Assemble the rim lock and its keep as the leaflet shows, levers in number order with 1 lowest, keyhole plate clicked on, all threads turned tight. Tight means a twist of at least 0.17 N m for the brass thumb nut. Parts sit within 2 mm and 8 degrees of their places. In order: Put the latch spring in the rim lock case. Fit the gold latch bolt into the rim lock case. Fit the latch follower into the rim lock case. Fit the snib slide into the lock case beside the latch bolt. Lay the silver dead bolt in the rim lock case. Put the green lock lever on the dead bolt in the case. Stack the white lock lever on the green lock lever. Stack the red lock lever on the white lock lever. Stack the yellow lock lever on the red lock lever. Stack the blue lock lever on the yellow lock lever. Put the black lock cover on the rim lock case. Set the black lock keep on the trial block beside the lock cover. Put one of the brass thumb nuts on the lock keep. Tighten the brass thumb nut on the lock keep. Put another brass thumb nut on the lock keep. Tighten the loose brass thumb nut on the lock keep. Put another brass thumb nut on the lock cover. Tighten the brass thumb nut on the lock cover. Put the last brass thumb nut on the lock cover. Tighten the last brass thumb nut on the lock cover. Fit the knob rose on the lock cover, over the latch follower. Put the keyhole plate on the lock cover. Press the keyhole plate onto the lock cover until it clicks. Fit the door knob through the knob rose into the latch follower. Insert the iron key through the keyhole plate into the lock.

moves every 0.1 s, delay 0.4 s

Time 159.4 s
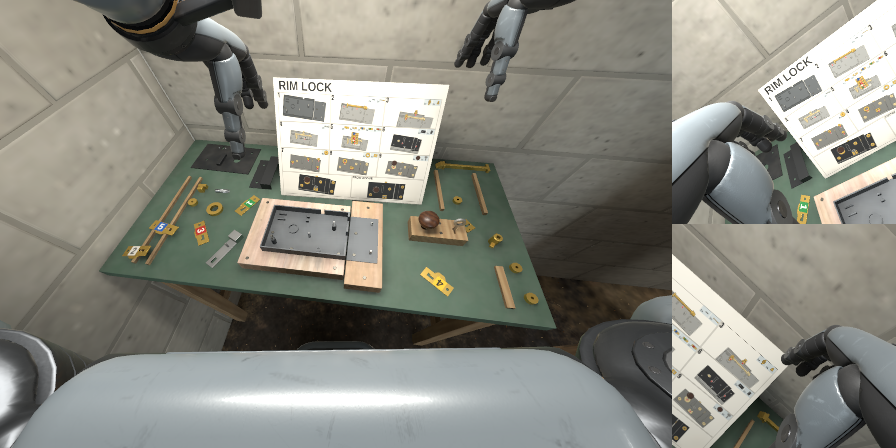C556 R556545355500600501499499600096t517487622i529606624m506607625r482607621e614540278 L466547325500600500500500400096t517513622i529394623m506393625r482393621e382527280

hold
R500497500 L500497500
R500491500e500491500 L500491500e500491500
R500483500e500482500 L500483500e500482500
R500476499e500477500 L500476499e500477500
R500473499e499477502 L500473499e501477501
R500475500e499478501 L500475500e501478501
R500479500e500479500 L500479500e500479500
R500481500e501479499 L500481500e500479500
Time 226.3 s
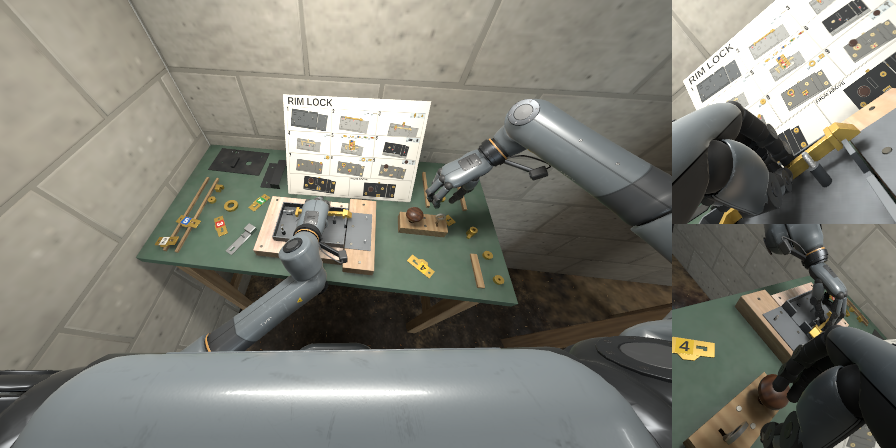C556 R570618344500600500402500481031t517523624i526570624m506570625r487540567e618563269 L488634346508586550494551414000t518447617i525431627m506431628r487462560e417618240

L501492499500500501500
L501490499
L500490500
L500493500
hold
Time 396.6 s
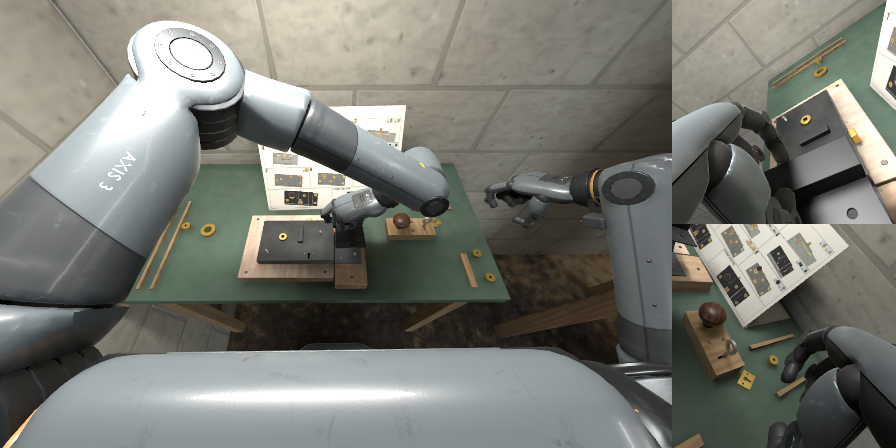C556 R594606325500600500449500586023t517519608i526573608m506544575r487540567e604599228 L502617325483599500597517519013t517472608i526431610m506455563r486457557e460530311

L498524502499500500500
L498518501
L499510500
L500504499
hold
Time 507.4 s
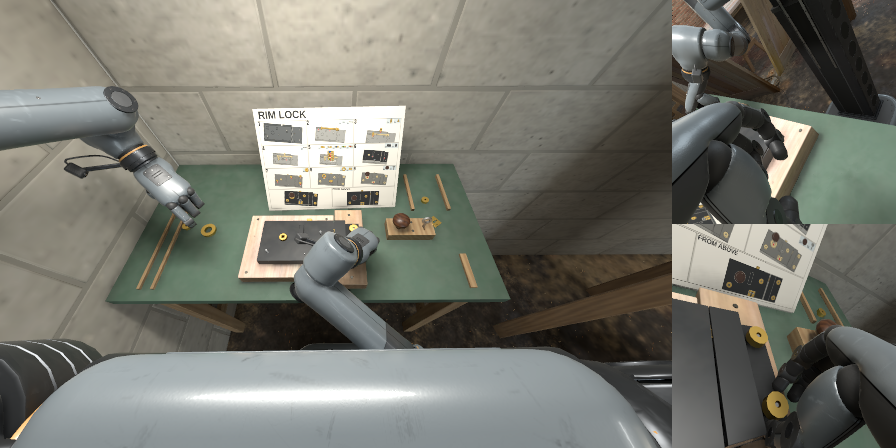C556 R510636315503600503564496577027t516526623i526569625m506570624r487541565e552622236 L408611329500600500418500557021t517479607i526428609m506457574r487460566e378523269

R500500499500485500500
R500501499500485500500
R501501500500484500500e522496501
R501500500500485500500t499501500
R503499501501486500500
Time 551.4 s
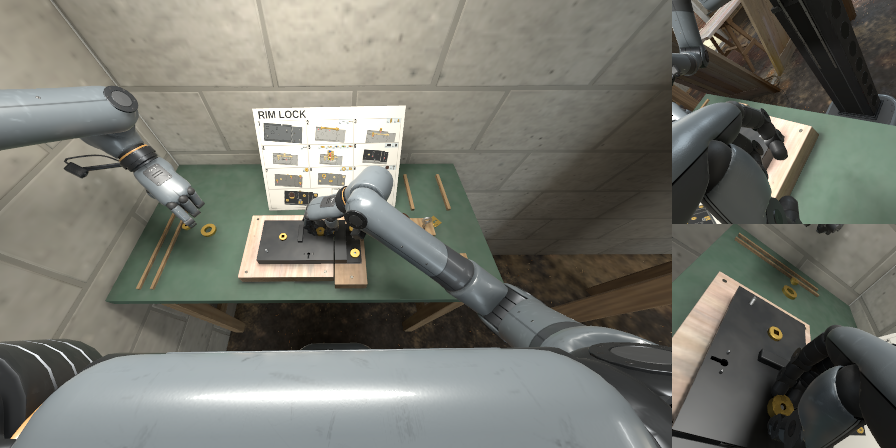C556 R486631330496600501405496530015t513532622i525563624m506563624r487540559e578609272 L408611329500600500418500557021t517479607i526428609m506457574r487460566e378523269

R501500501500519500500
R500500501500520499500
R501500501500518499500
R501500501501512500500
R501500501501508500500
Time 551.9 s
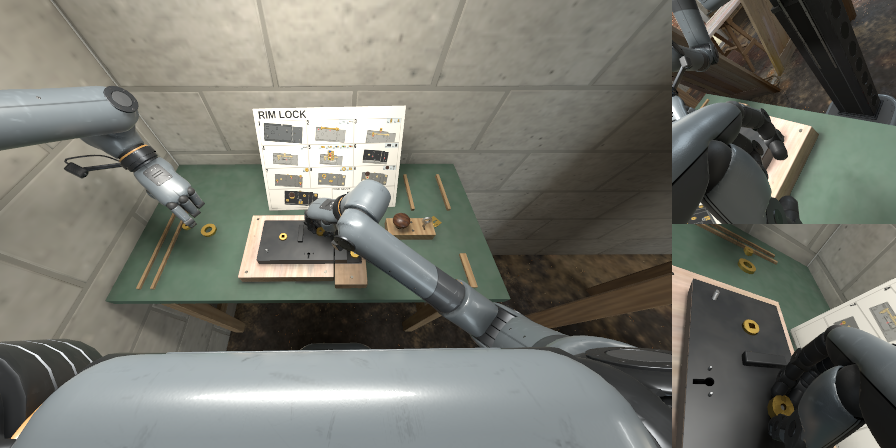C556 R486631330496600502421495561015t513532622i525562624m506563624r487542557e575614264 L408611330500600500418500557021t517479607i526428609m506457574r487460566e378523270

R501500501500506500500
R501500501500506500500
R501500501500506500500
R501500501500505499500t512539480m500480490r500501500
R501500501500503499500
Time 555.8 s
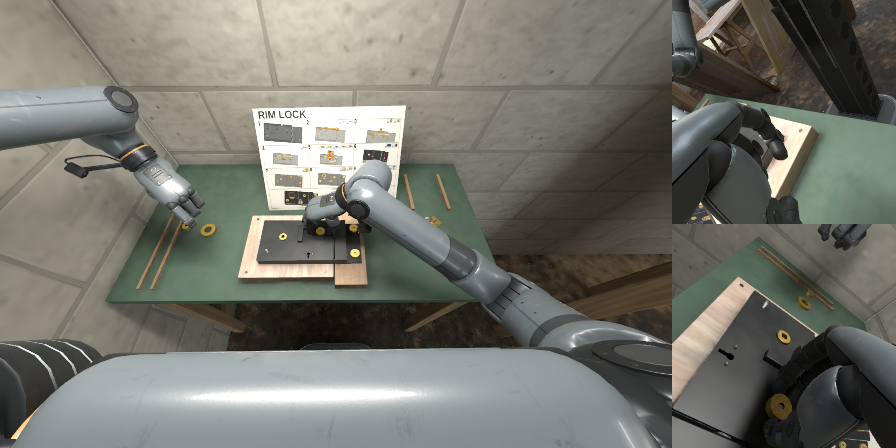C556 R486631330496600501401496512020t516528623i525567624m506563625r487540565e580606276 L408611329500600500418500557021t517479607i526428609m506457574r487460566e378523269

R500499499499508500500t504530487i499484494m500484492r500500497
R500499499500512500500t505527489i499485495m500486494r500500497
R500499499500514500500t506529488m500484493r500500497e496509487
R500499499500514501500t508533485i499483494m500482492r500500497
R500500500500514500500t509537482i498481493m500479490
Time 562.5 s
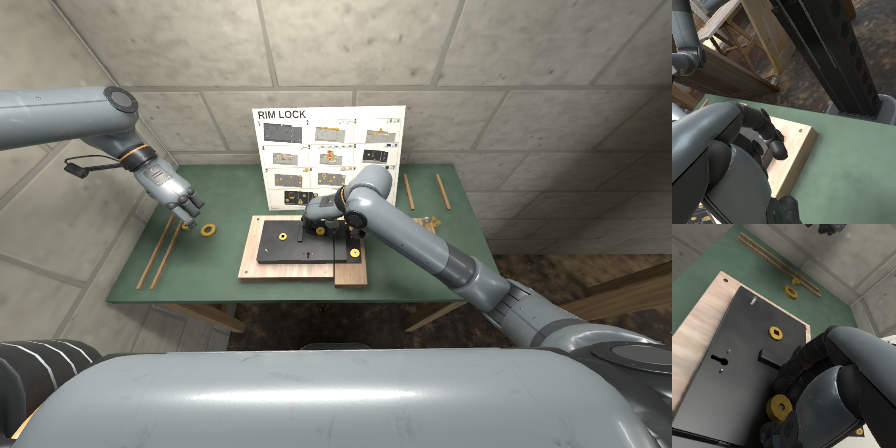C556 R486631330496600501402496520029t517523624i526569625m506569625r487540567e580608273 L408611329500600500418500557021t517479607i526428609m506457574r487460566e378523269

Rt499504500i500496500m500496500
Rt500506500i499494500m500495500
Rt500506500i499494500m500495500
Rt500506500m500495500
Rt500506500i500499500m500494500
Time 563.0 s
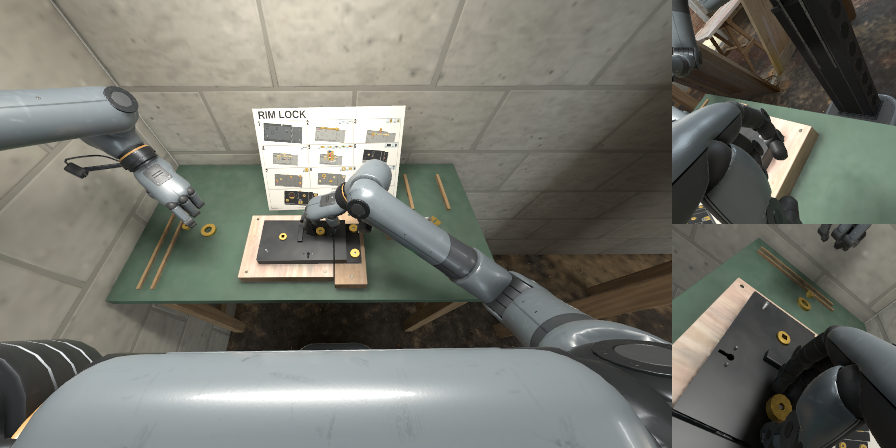C556 R486631330496600501401496512029t517524624i526569625m506568625r487540567e580606276 L408611329500600500418500557021t517479607i526428609m506457574r487460566e378523269

R501501500t501511497i499493498m500495498
Rt503527490i499484495m500489494r500500497
Rt506540479i498477490m500481489
R500501500500501500500t506541478i498475490m500480489r500500497
R500500500500506500500m500481490r500500497
R500500499500511500500t507533485i498479492m500485493r500500497
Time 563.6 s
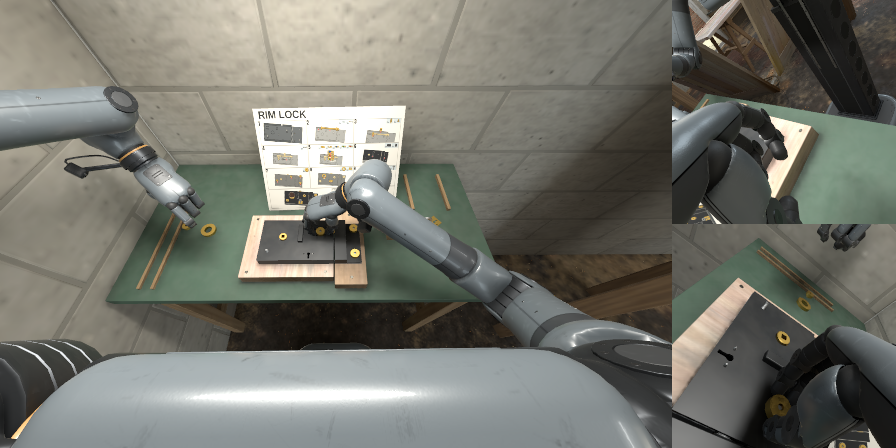C556 R486631330496600501401496512018t516529624i525565625m506562626r487540567e580606276 L408611329500600500418500557021t517479607i526428609m506457574r487460566e378523269

R500500499500513500500t507528488i498481493m500487494r500500497
R500500500500514500500t508530487m500486493r500500497e495509487
R500500500500514500500t508535484i498479492m500483492
R500500500500514500500t507531486i498482493m500485492r500501498
R500500501500514500500t509535484i498480492m500483491r500501498
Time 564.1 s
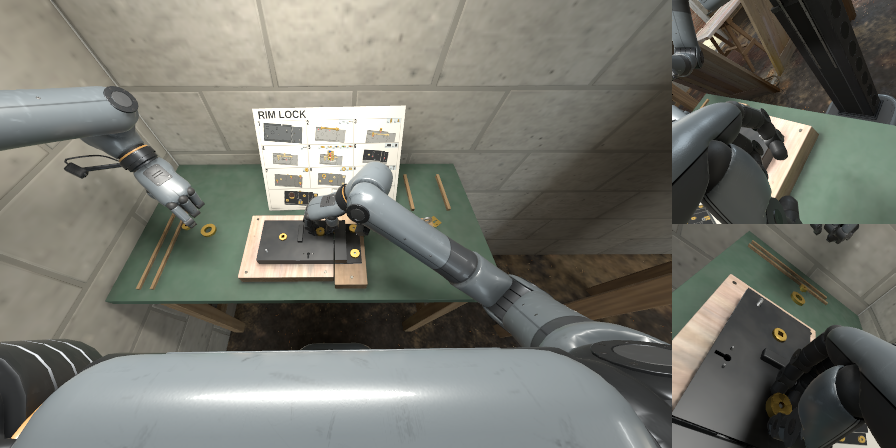C556 R487631330496600501402496520014t514532623i525564625m506561624r487540562e580607274 L408611329500600500418500557021t517479607i526428609m506457574r487460566e378523269

R500500501500514500500t511538481i498478491m500480490
R501500501500514500500t512540479m500479489r500501499
R501500501500514500500t513540479
R501500501500510500500t514540479r500501499
R501500501500507500500t515540479i498479491
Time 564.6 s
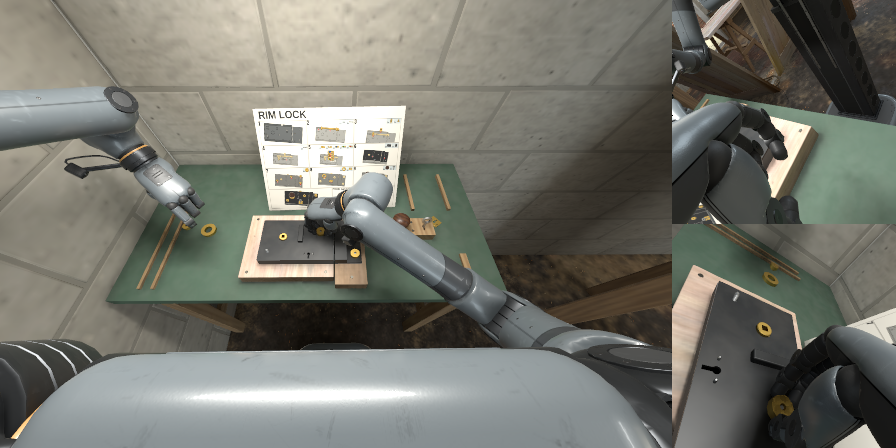C556 R486631330496600502411496545015t512531623i525562625m506563624r487541558e578611268 L408611329500600500418500557021t517479607i526428609m506457574r487460566e378523270

R501500501500506499500
R501500501500505499500
R501500501500505500500t516540479
R500500500500500500500
Rt517541478
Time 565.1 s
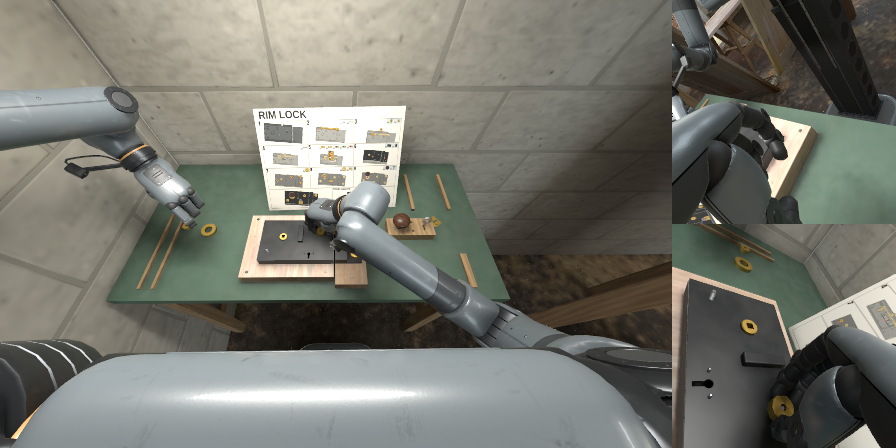C556 R486631330496600502421495562014t510532623i525561624m506563624r486542556e575614264 L408611329500600500418500557021t517479607i526428609m506457574r487460566e378523270

hold
hold
hold
hold
Rt517541478 Le498504498
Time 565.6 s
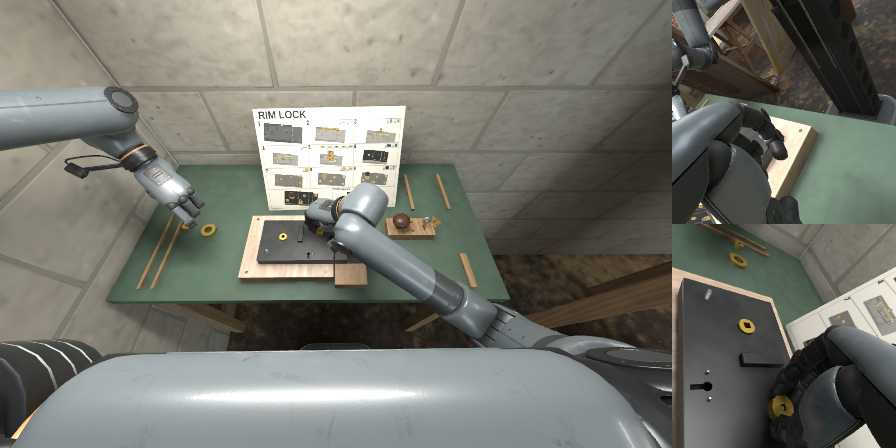C556 R486631330496600502423496564014t511532623i525561624m506563624r486542556e574614264 L408611329500600500418500557021t517479607i526428609m506457574r487460566e378523269

Le495510495
Le493515494
Le494514495
Le495513495
Le495514495
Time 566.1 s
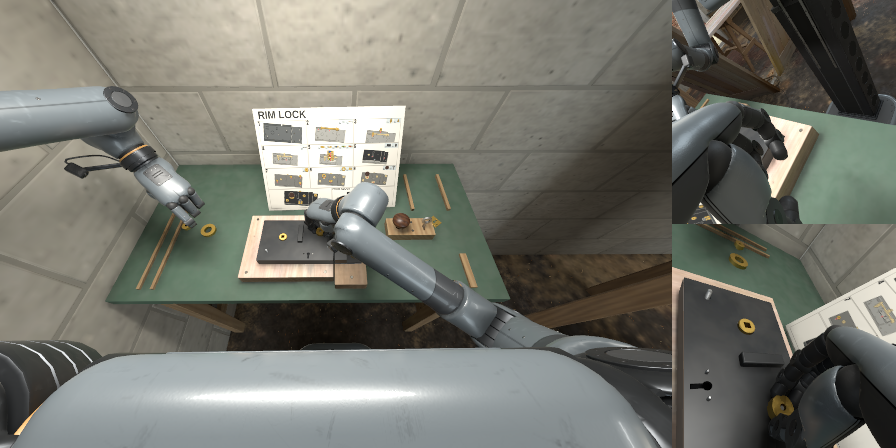C556 R486631330496600502423496563014t512531623i525562624m506563624r486542556e574614264 L408611329500600500418500557021t517479607i526428609m506457574r487460566e378524269

Le495514495
Rt516541477 Le496513496
Le496515495
Le497514497
Le497515497
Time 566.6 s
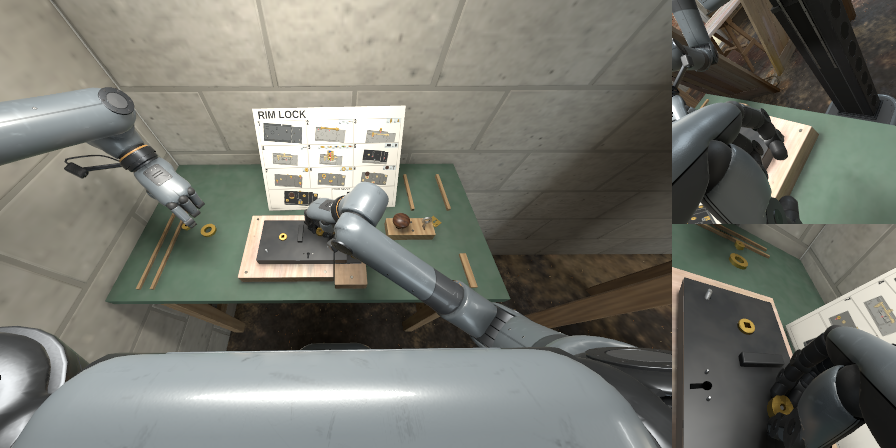C556 R486631330496600502423496563015t514531623i525562624m506562624r486542556e574614264 L408611329500600500417500557021t517479607i526428609m506457574r487460566e375532266

R500500500t510540478i498478490 L500499500500501501500e497517497
Rt493522488i499482492m500482491 Le497520496
Rt492517491i498480491m500483491 Le497521496
Ri498479492 L504498498e498521496
R506499497t493518489i498478491m500483491e501502499 Le500523498
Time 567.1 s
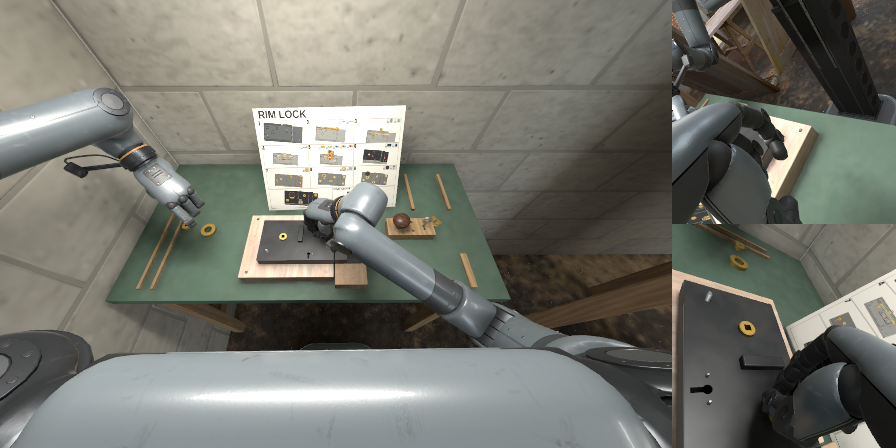C556 R486631330496600502423496564000t531553614i525559624m506559623r486542556e574614263 L408611329500600500417500556021t517479607i526428609m506457574r487460566e373539264

Rt494519488i498477490m500481490e502501499 L503499500e501528498
Ri498476489 Le502530498
Le504533498
Rt494520488m500480490 L504498498e506534499
Le509536500
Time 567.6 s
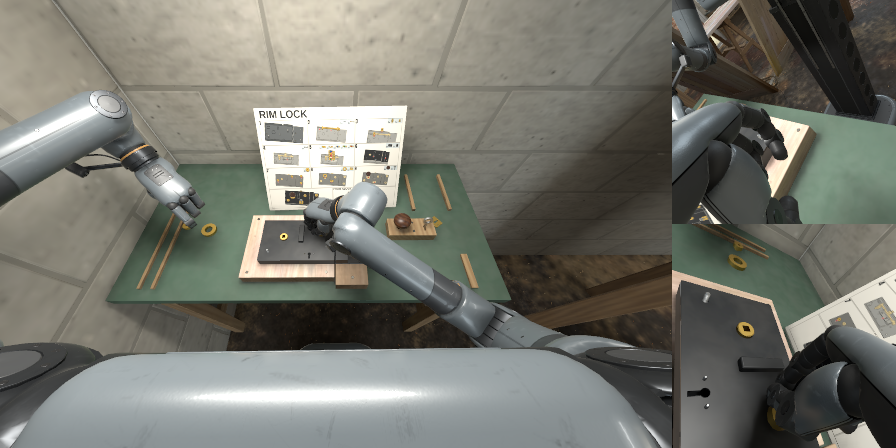C556 R485631330496600502423496564000t530554616i525559625m506557623r486542556e574615263 L409611329500600500418500557021t517479607i526428609m506457574r487460566e372551261

R506500498i498476489m500480489 Le511535501
Rt494520487i498475489m500479488 L502499498
hold
Ri498474489
hold
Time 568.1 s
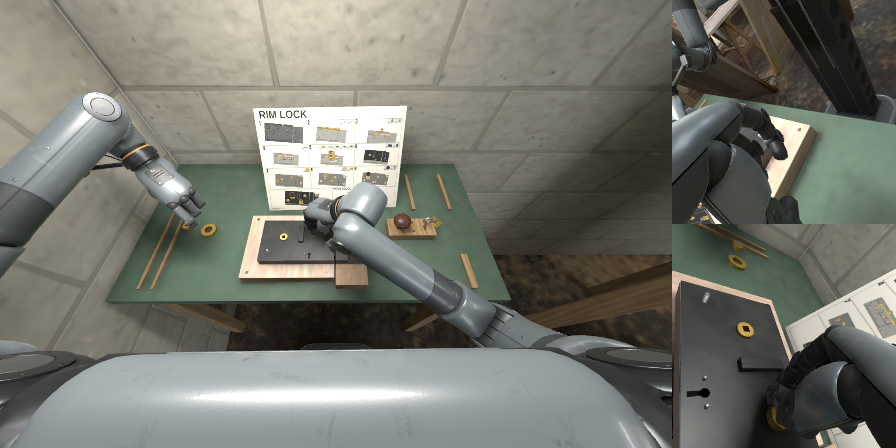C556 R485631330496600503423495564000t530554616i525559625m506557624r486542556e575614263 L409611329500600500417500556021t517479607i526428609m506457574r487460566e375569260

Rt494521486
Ri498474488m500479488 Lt500501501i500499501m500500501
Lt500505507i500493509m500499510
Lt500516514i501481515m500488531
Lt500527513i502476512m500459545
Lt500527507i502477504m500447537
Lm500457517
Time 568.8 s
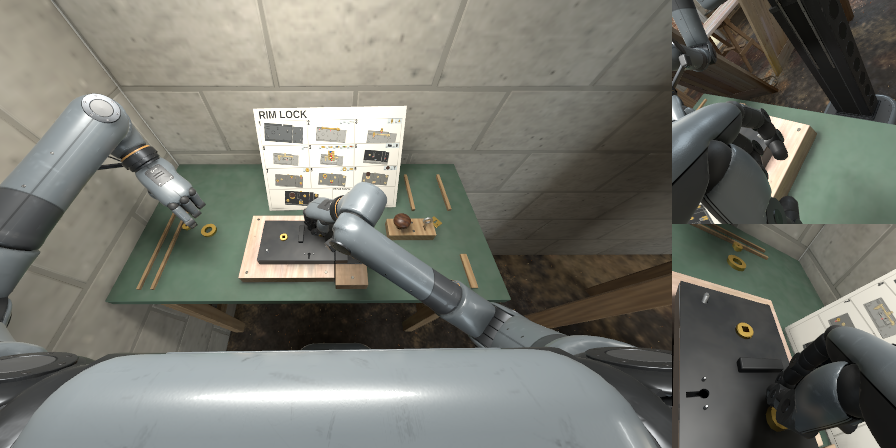C556 R485631330496600503423495564000t530554617i525559625m506557624r486542556e575614263 L408612329500600500417500556022t517480608i526427610m506457575r487460566e377574260

Rt494520485i498475489 Lt500507499i501494499m500474502
Lm500487499
Rt495519484i498476489
R502499499500500500500
Rt495518485i498477490 Lm500499500
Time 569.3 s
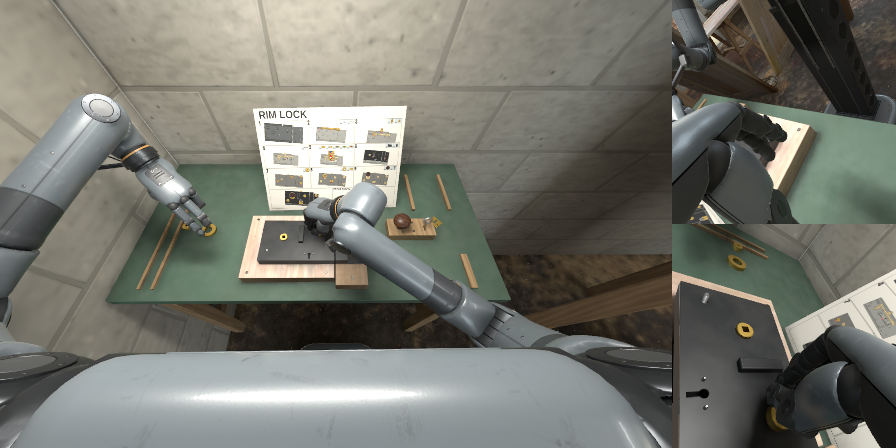C556 R485631330496600503423495564000t530554617i525559625m506557624r486542556e574614263 L408612329500600500417500556096t517511622i529395624m506403626r487460566e377574260

R504499497
Rt497517486i498478491
Rt498516486i498480492 Li500501500
Rt498511490i499483494m500486492r500500501 L497501500500493500500t500495502i499506501m500506500e497494497
Rt496493499i500497499m500499497r500499505 L491506504500482500500t500489502i499511501m500511500e493488490
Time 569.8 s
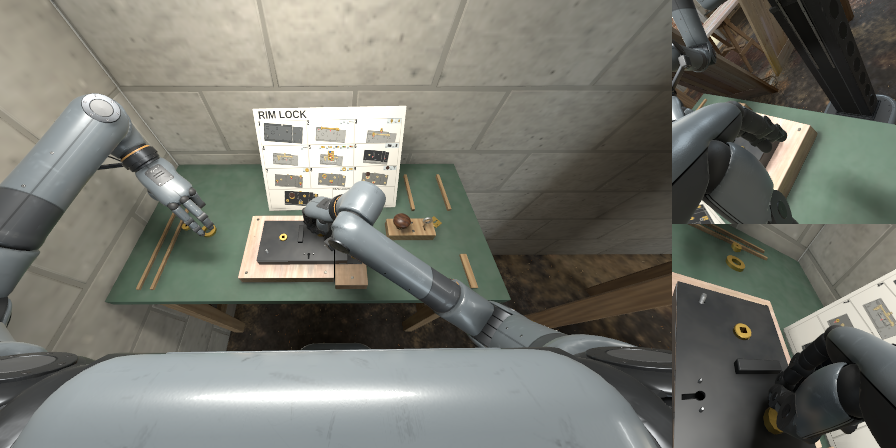C556 R484631330496600503423495564000t528553615i525559625m506553623r486542556e574614264 L408611329500600500417500556096t517513622i529395624m506393625r487460566e376574260

Rt493474504i501512503m500512500 L487509506500475500500t500489501i499509499m500511499e493491486
Rt493471506i502517504m500515501r500497507 L485510507500473500500t500489500m500511500e495497485
Rt492471508i501513502m500514502r500499507 L485510508501473500500t500490500i499506499m500512500
Rt493478507i501506500m500506501 L485511509501473500500t500488500i499511500m500512500
Rt493481507m500501500 L485511509500474500500t500487500i499513500m500512500e499507484
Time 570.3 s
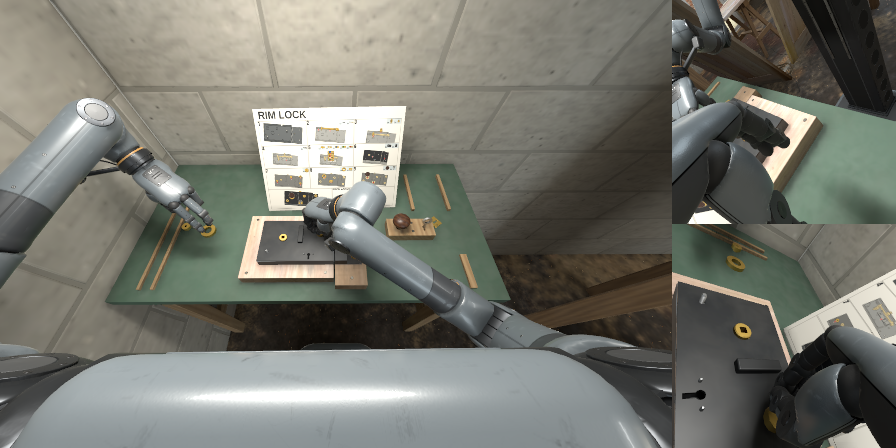C556 R485631330495600502423495564000t526550612i524558625m506556623r487542559e574614264 L405614331500600499409500541085t517505624i528406626m506402625r487460566e375571258

Rt493482507i500501499 L485511509500474500500t500489500i499512500m500512500e500508484
Rt494485506i500499499 L486511510501474500500t500490500m500511500
Rt494486505i500497498 L487510510501473500500t500492500i500505500m500505500
R506504501i500497498 L487511510500473500500t500498500i500504500m500503500
R508495500 L486511510500474500500i500501500m500501500
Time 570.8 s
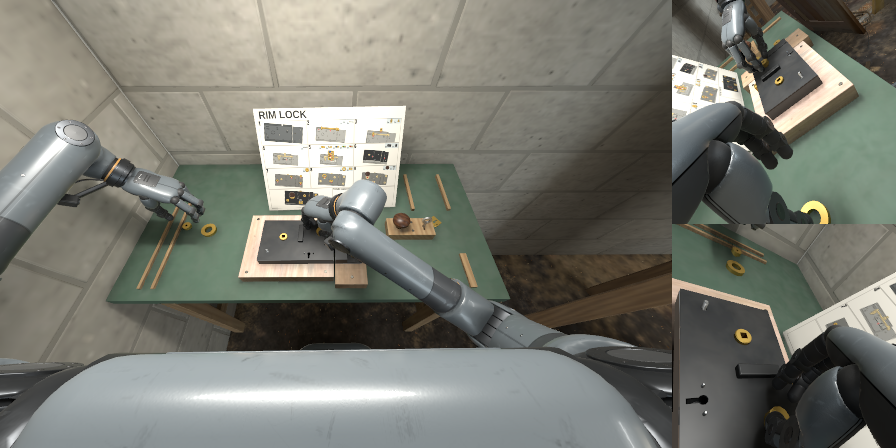C556 R484629330495600503423494564025t519530619i526574628m506570625r487540567e574614265 L397619336501600500400501491050t517487624i526421625m506420625r487460566e373572251

R513484502500502500500t499494501i500499499 L486511510501474501500t501492498i500505499m500506499r500500499
R521476502500504499500t503504499 L485511509501473501500t500498500i500501500m500501500r500500501
R533477503500505499500t504506499 L485511507501473500500t500492498i500504499m500503499r500500499
R545482505500506500500i500499500 L486511507501474500500t499502501i500499501m500498501r500500501
R552486507499507500500t501503500 L490508506501481500500
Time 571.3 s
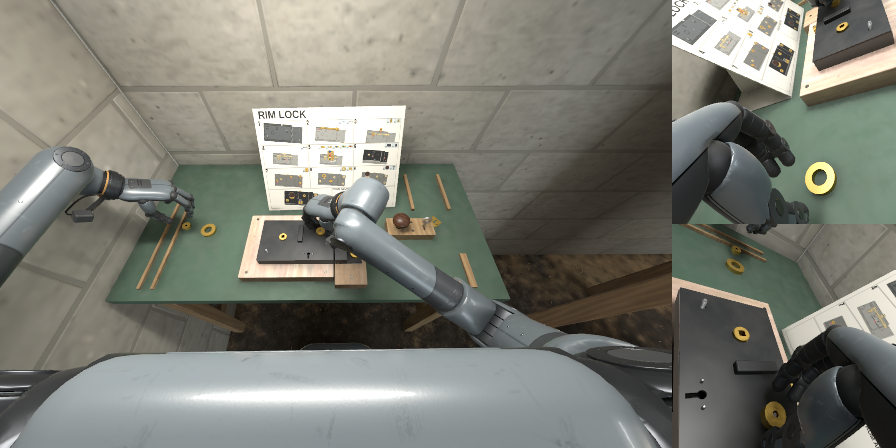C556 R486626329496600502423495564036t513518625i526570625m506570624r487540567e573614265 L388625341502600500418502443035t517480624i526428625m506429624r487460566e372574242

R553488508499508499500 Lt500504501
R553488508499508499500t500501500 L500501501500498501500i500499500m500499500
R553488507499507499500e518494484
R552489507499507499500e515495484
R552489507499508499500
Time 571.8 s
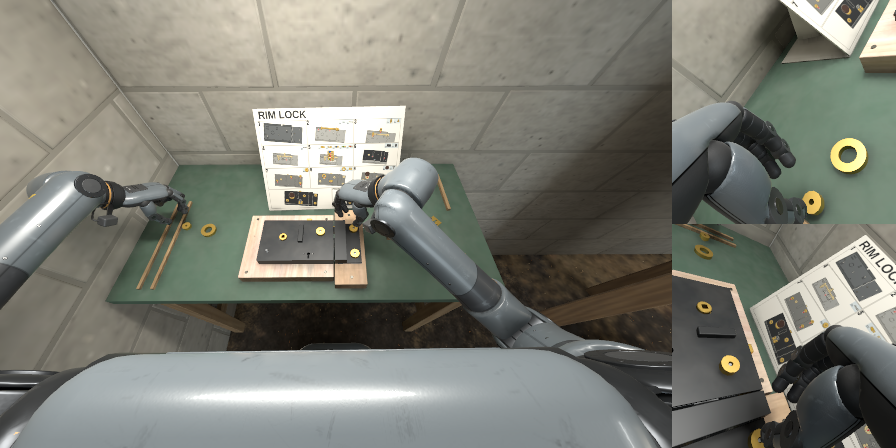C556 R508617332497600502431496573029t517524624i526569625m506570624r487540567e583612261 L381630345502600502449503414031t516477624i526429625m506430625r487460567e372575237

R553488507500508498500
R553489507500507498500
R552489507499507499500
R551489507499508499500
R547490506499507499500
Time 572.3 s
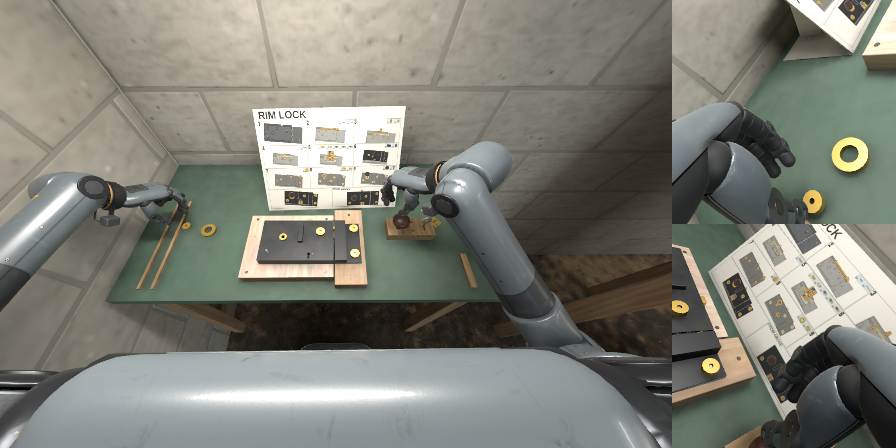C556 R537610336499600501443498582028t517525624i526569625m506570624r487541567e593608252 L381631345501600502449502414033t517478624i526429625m506429625r487460567e373575237

R539492505499506499500e504497498
R525495504
R510497502
hold
hold
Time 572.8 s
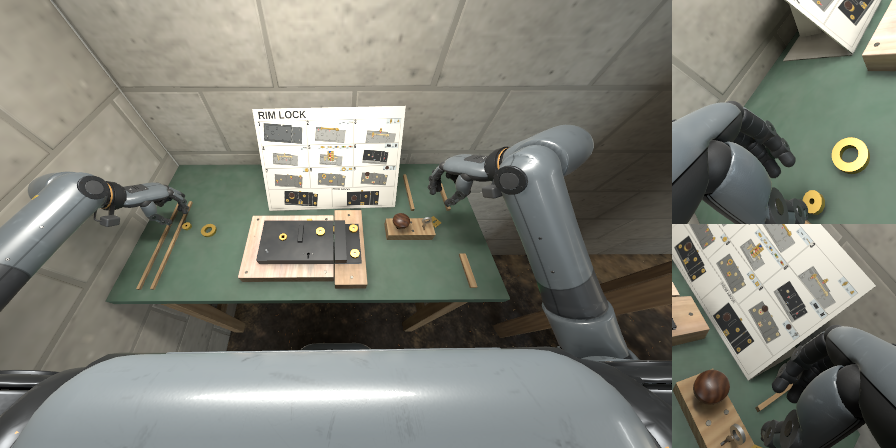C556 R564605340500600500454500589028t517525624i526569625m506570624r487540567e599604248 L381631345501600502449502414033t517478624i526429625m506429625r487460567e372575237

hold
hold
L498513501
L496527502
L497530502
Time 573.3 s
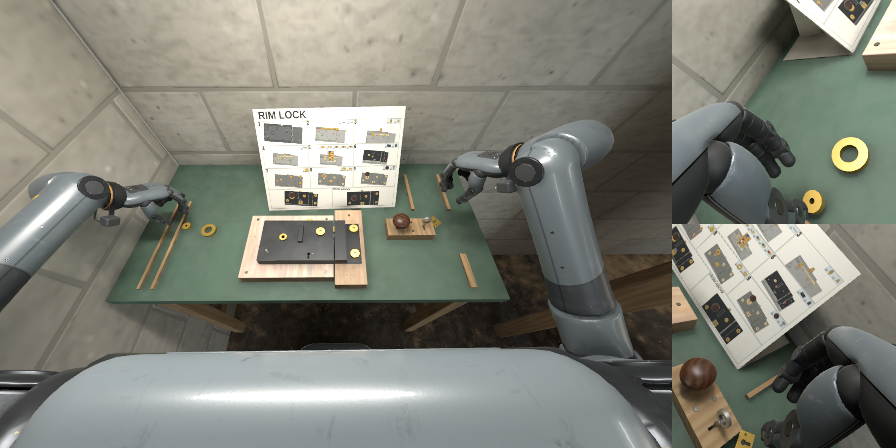C556 R569604340501600499455501589028t517525624i526569625m506570624r487540567e600604248 L381631345501600502449502414033t517478624i526429625m506429625r487460567e373575237

L499525501
L500519499
L501513499
L501507500
hold
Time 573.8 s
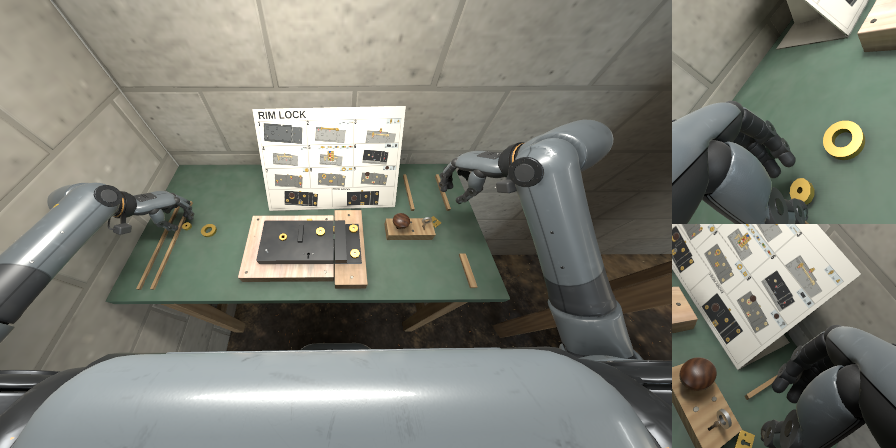C556 R569604340501600499455501589028t517525624i526569625m506570624r487540567e600604248 L380640346501600502449502414033t517478624i526429625m506429625r487460567e374579238

hold
hold
Lt500494500i499506500m500505500
hold
Lt500495500i499507500m500505500
Lt500496500i499507500m500506500
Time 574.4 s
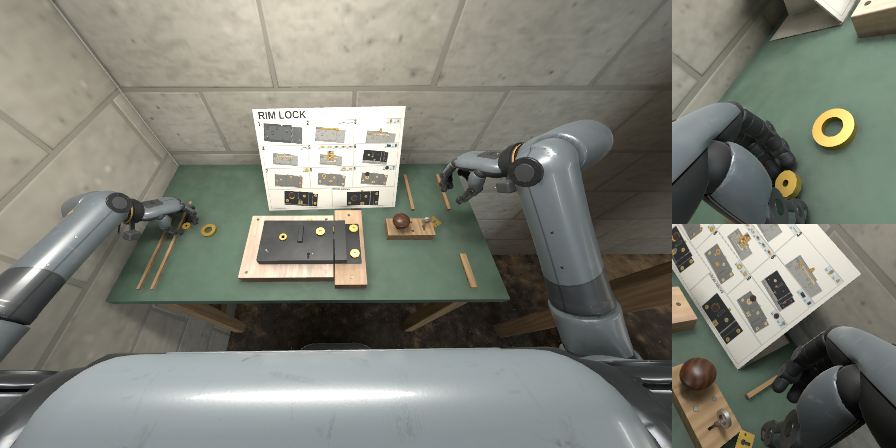C556 R569604340501600499455501589028t517525624i526569625m506570624r487541567e600604248 L381646346501600502449502414033t517478624i526429625m506429625r487460567e375582239

Lt500496500i499507500m500505500
Lt500501500i500501499m500506500
Lt500495499i500504499m500501499r500500499
Lt501489497i500506498m500502498r500500498
Lt501485496i499507498m500503498r500500497
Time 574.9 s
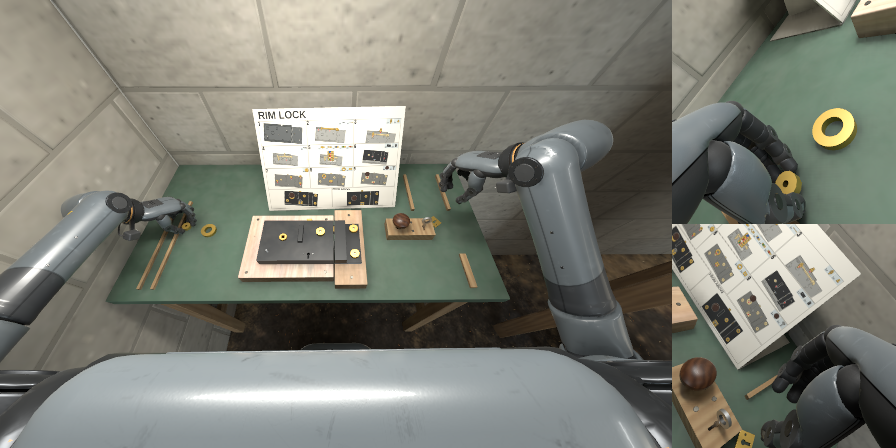C556 R569604340501600499455501589028t517525624i526569625m506570624r487541567e600604248 L380646346501600502449502414019t517472624i525437626m506436625r487460567e375582239

Lt501489497r500500497
Lr500500497
Lr500500497
Lt502489497m500505498r500500497
Lr500500497
